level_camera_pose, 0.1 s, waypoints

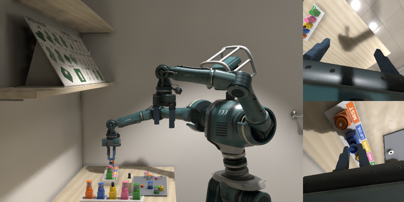R -251 515 2175, -1 100 -9, 99 -1 -15, 21. L 52 196 1434, 0 100 0, 48 0 -88, 110. Base. Camera 1485, 0 7 100, 100 0 0
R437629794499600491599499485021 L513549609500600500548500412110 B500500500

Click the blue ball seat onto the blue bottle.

R437631794498598482599500485000
